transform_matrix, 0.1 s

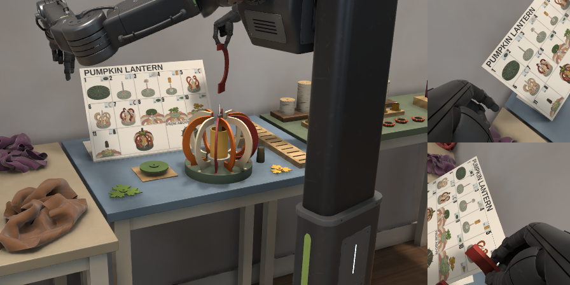R 535 -192 1134, 0 1 -100, 90 44 0, 1, tips 13 34 105, 20 48 105, 5 47 105, -9 35 47, -18 35 43. L 574 334 1111, 0 0 -100, -82 57 0, 45, tips 13 0 104, 13 -79 105, 6 -37 62, -8 -34 55, -18 -32 50. Base. Camera -823 1020 1472, 71 -61 -35, -65 -76 1
right matrix: -0.445 0.896 0.000 0.535 0.896 0.445 0.007 -0.192 0.007 0.003 -1.000 1.134; gripper: 0.001; thumb: 0.013 0.034 0.105; index: 0.020 0.048 0.105; middle: 0.005 0.047 0.105; ring: -0.009 0.035 0.047; little: -0.018 0.035 0.043
left matrix: -0.573 -0.820 0.001 0.574 -0.820 0.573 -0.003 0.334 0.001 -0.003 -1.000 1.111; gripper: 0.045; thumb: 0.013 0.000 0.104; index: 0.013 -0.079 0.105; middle: 0.006 -0.037 0.062; ring: -0.008 -0.034 0.055; little: -0.018 -0.032 0.050
base: 0.000 0.000 0.000

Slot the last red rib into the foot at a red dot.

right matrix: -0.635 0.772 -0.009 0.529 0.772 0.635 0.018 -0.157 0.019 0.005 -1.000 1.149; gripper: 0.000; thumb: 0.014 0.046 0.099; index: 0.019 0.042 0.103; middle: 0.005 0.041 0.102
left matrix: -0.573 -0.820 0.001 0.574 -0.820 0.573 -0.003 0.333 0.001 -0.003 -1.000 1.111; gripper: 0.046; middle: 0.006 -0.037 0.063; little: -0.017 -0.032 0.049
